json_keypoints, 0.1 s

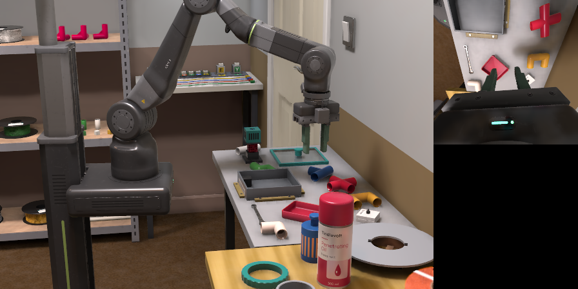R 565 -268 163, -1 0 -100, 96 26 -1, 39. Base. Camera 285 -1876 654, 1 96 -28, 100 -2 -2
{"arm": {"points": [566.5, -268.2, 283.4, 537.2, -275.9, 163.6, 593.7, -260.4, 163.1]}, "base": [0.0, 0.0, 0.000]}

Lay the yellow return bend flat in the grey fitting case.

{"arm": {"points": [602.1, -274.7, 250.2, 573.4, -282.5, 130.3, 629.9, -267.0, 130.1]}, "base": [0.0, -0.1, 0.000]}
